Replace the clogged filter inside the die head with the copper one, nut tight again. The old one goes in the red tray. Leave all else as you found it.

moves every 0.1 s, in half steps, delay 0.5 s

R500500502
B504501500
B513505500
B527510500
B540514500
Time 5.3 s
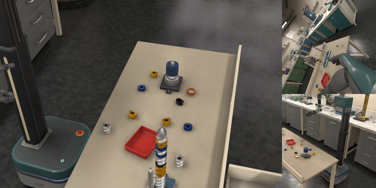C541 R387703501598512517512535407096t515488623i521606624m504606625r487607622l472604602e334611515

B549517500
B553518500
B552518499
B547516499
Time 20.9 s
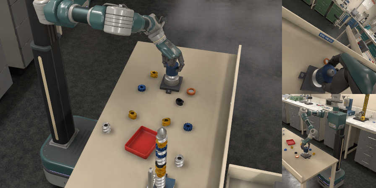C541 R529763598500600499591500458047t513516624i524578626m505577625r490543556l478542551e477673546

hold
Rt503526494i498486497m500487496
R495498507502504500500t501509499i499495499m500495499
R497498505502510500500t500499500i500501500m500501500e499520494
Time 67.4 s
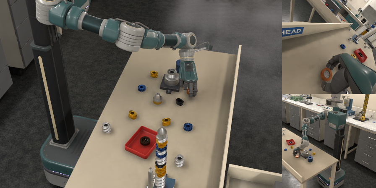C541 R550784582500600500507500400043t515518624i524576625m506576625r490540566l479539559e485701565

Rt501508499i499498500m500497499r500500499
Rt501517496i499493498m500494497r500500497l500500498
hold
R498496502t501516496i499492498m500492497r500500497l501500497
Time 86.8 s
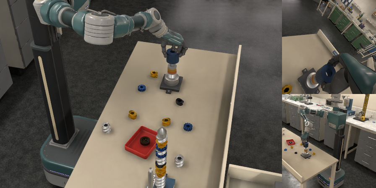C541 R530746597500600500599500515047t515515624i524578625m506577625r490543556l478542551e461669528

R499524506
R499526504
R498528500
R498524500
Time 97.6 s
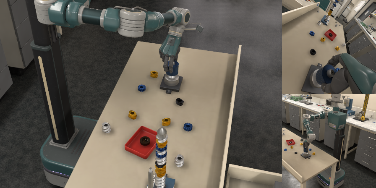C541 R529762598500600499445499416048t514514624i524578625m506578625r491541558l479541552e487687567

R501502496502610498500
R501502496503610497500
R501502496503610497500
R499502496503610497500
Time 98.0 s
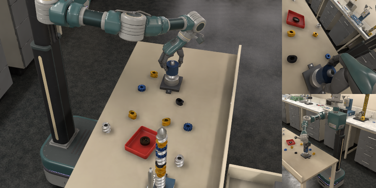C541 R529762599499600500402499478048t515514624i524578625m506578625r490542556l478541551e487692569

R499500496502610498500
R499500496502610498500
R499500496503610497500
R499500496503608497500
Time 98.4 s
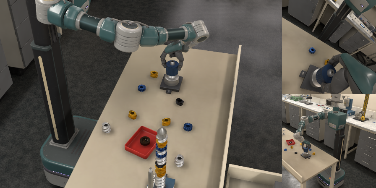C541 R529762599499600500415500552048t515515624i523578625m506578625r490542556l478541551e483696558

R500498498503602497500
R498498500503568497500
hold
hold
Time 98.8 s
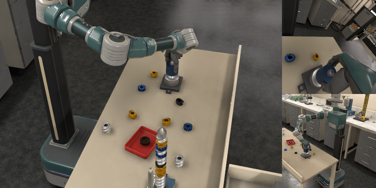C541 R529762599499600499475501597048t515515624i523579625m506578625r490542556l478541551e472697539

hold
R498498500500496500500t501511499i499494500m500494499r500501500
R498498500500490500500t500501500i500499500m500499500r500500499
R498498500500478498500t500499500i500501500m500501500r500499500
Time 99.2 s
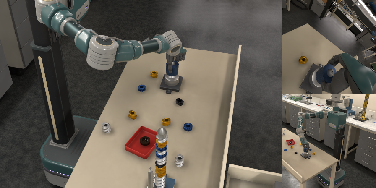C541 R529763598500600500532500595048t515516624i523579625m506579625r490542556l478541551e462693527

R500500500498460498500t500499500i500501500m500502500r500499500
R502500500498432498500t500498500i500502500m500502500
R500502502498408498500t500497500i500502500m500502500r500501500
R500502502498396500500t500494500i500506500m500505500r500500503l500499502
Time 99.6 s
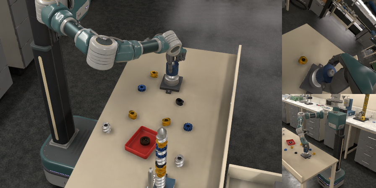C541 R529763598499600500531500595049t516515624i523580625m506579625r490542556l478541551e462693527

R498502502496392501500i500506500m501505500r500499503l500498505
R497500503498392500500t499497500i500502500m501503500r500499507l500499504
R497498503498392498500i500499500m501500500
R498498500496392499500m500499500r500499503l501500502
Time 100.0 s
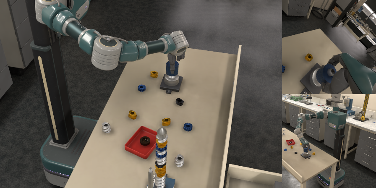C541 R529762598500600500495500600054t516513624i523582625m505582625r490541556l478541551e466696531

R498500500496390499500r500500502l500500502
R498500500496390499500r500500502l500500502
R500500500496392499500l500500502
R500498500496392499500
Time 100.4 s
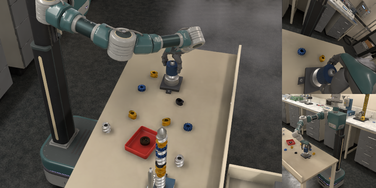C541 R529763598500600501427499569064t515508624i523587625m506587625r490540562l478540555e478698548

R500498502496390499500r500500501e511456530
R498498500496390499500
R498498500498392498500l501499501
R498500500498394500500
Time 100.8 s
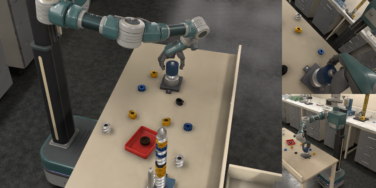C541 R529763598500600501400500498063t515508624i523586625m506586625r490540565l478540558e485696564

R498498500498392498500
R498498502498392498500
R498498502498392500500
R498498502498394500500e479468449
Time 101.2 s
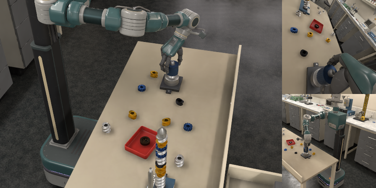C541 R529762598500600500430500429063t515508624i523586625m506586625r490540566l478540559e488688569

R497498503500394500500e470488431
R496498501500394500500e461504416
R498498500498392498500
R500498502498392498500
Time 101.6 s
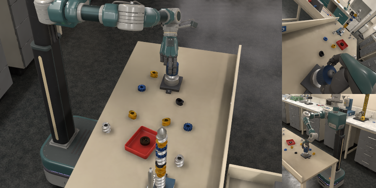C541 R530763598500600500500500400063t515508624i523586625m506586625r490540566l479539560e486680564

R498498502500392498500
R498498500500394498500
R498498500500400498500
R500498500500436498500
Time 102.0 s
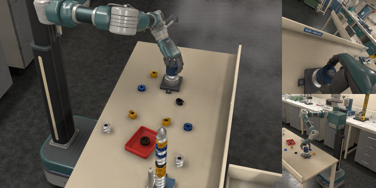C541 R529763598499600500569501428063t515508624i523586625m506586625r490540566l479539560e481676551

hold
hold
hold
hold
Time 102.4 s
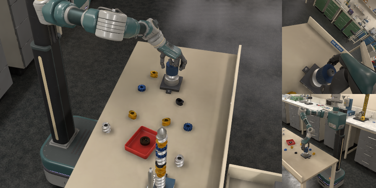C541 R529763598500600500600500496063t515508624i523586625m506586625r490540566l479539560e471672537

R500500502500500500500
R500500502500502500500t500505500i500495500m500495500
R498500502500506500500
R498498502500508500500t500505500i500495500m500495500
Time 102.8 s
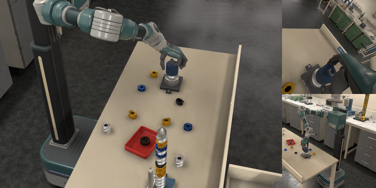C541 R529762598500600500599500515063t515508624i523586625m506586625r490540566l479539560e467670534

R498498502500506500500t500504500i500495500m500495500
R498500502500504500500t500504500i500495500m500495500
R498500502500504500500t500499500i501500500m500499500
R498500502500512500500t501507500i500497500m500497499r500500499l500500499
R498500502500524500500t501515498i499493499m500494498r500500497l500500498
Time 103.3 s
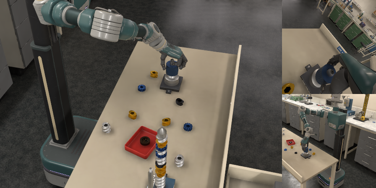C541 R530763597500600500599500513056t515511624i523582625m506582625r490540566l479539560e467671534

R498500502500546502500t502521497i499490499m500491498l501500497
R501500504500578502500i499490499m500491498r500500497e538514543
R501500504500600500500t502520497i499488499m500489498r500500497l501500497
R501500504500608500500t503521496
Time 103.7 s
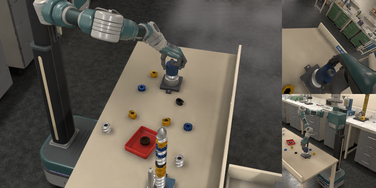C541 R530762597500600500600500510051t515513624i524580625m506579626r490540566l479539560e467671534

R501502504500608502500r500500497l500500498
R500502502500608502500i498490498m500491498r499500497l500500498
R500502502500608500500
R502502502500610500500t506522496r500501497l500501498
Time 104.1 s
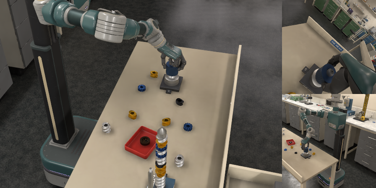C541 R529763597499600501597501477048t514515624i524579625m506577625r491540563l480539557e472674538

R502502502502610502500
R502502502502610502500e517530549
R502502500502608500500i499491499r499501499l500501499e517514549
R502502500502608500500e514498544
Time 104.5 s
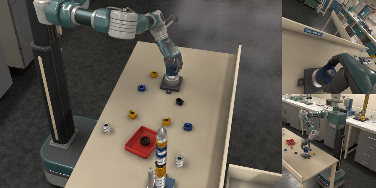C541 R529762597500600500554500416047t513514624i524577625m506576625r490540560l479539554e481680552

R504502499502610500500
R503502497502610500500t506522496r500502499l500501499
R503502497502610500500
R503502495502610498500
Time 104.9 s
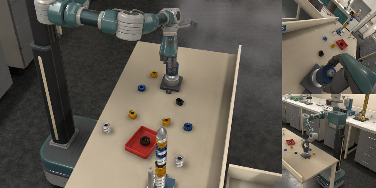C541 R529762598500600500480500402047t513514624i523577625m506576625r491541557l479540552e486688563

R501502496502610498500
R501502494503610497500
R501502494503612497500
R501502494502612498500
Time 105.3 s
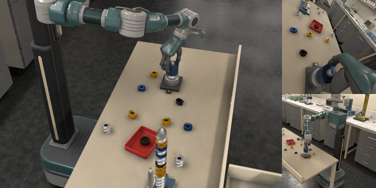C541 R529762599499600500418499443047t514515624i523578625m506577625r490542556l478541551e488690570

R501502494502610498500
R499502494502610498500
R499500494502610498500
R499500494503610497500
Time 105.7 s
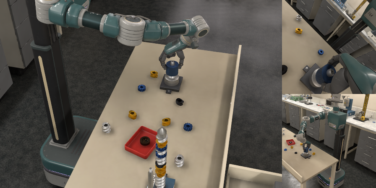C541 R529762599499600500401499516048t514515624i524578625m506577625r490543556l478542551e486695564

R497500495503608497500
R497500497502606498500
R496498499502586500500
R496498501502548498500t506520496i499488498
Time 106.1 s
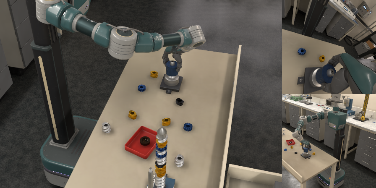C541 R529763599499600499440500580048t514515624i524578625m506577625r490543556l478542551e477698546

R496498501502516498500
hold
hold
R496498501498496500500t503511499i499493500m500494499
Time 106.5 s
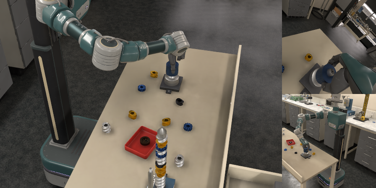C541 R530763598499600500512501599047t515516624i524579625m506578625r490543556l478542551e464696530

R496498501498490500500t500501500i500499500m500499500
R496498501500476498500t500499500i500501500m500501500
R496500501500460498500t500499500i500501500m500502500
R498502500498432500500t500498500i500502500m500502500
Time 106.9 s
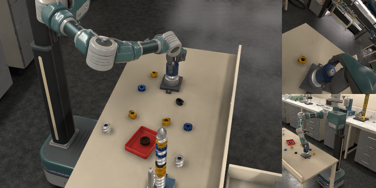C541 R530763598500600501533499594047t515516624i524579625m506578625r490543556l478542551e461694527

R500502502496408501500t500497500i500502500m500501500
R500502502496394501500t500493500i500506500m501505499r500499502l500499501
R498500502498392498500i500505500r500498506l501498505
R498500502498392498500t500496500i500501500m501503500r500499505l500499504
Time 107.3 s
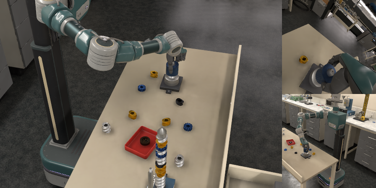C541 R529763598500600500526500597050t515515624i524581626m505579626r490543556l478542551e462694528

R498498502496392499500r500499503l500500504
R498498502496390501500r500500502l500499504
R498500500496390501500r500500502l501499504
R498500500496392499500r500500502
